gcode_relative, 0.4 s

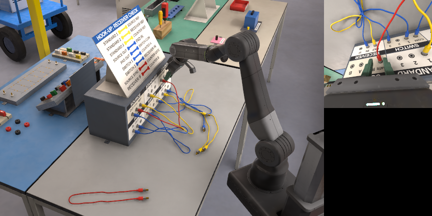R 704 152 193, 41 24 -88, -50 87 0, 30. Camera -656 863 1136, 72 -36 -60, -44 -90 0

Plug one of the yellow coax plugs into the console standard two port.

G91 G1 X-24.5 Y-21.9 Z-1.4 A0.1 B-0.1 C-26.5 S29.8
